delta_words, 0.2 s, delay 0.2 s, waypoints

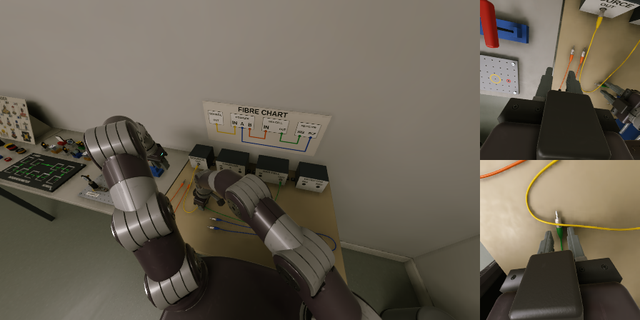R -175 700 393, -19 98 7, 33 0 94, 30. L -364 556 516, 4 98 20, 97 1 -24, 30. Base. Camera 1608, 0 71 71, 100 0 0

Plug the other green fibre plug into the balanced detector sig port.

R left 3 down 20 away 1 ccw 1 L right 1 up 1 near 1 tipright 1 B500500500
